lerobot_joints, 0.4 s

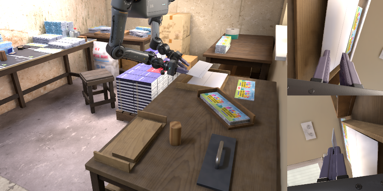R joints -18 6 -72 84 65 12 -82, 276 50 115, 98 15 -16, -16 -2 -99, 1. L joints -48 23 -43 117 55 -3 -82, 206 192 101, 84 13 -52, 51 8 86, 22. Torso joints 547. Base. Camera 905 -1237 619, -55 72 -43, 80 60 -3
{"right_j1.pos": -17.9, "right_j2.pos": 5.5, "right_j3.pos": -71.9, "right_j4.pos": 84.3, "right_j5.pos": 65.0, "right_j6.pos": 12.0, "right_j7.pos": -81.9, "right_grip.pos": 1, "left_j1.pos": -48.1, "left_j2.pos": 23.1, "left_j3.pos": -42.9, "left_j4.pos": 116.5, "left_j5.pos": 54.9, "left_j6.pos": -3.1, "left_j7.pos": -81.7, "left_grip.pos": 24, "t1.pos": 547.0, "forward.pos": 0.0, "left.pos": 0.0, "turn_left.pos": 0.0}

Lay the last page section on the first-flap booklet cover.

{"right_j1.pos": -17.9, "right_j2.pos": 5.8, "right_j3.pos": -71.9, "right_j4.pos": 84.5, "right_j5.pos": 65.0, "right_j6.pos": 12.0, "right_j7.pos": -81.8, "right_grip.pos": 0, "left_j1.pos": -48.0, "left_j2.pos": 22.8, "left_j3.pos": -43.0, "left_j4.pos": 116.4, "left_j5.pos": 54.9, "left_j6.pos": -3.0, "left_j7.pos": -81.8, "left_grip.pos": 24, "t1.pos": 547.0, "forward.pos": -2.3, "left.pos": 24.4, "turn_left.pos": 0.0}
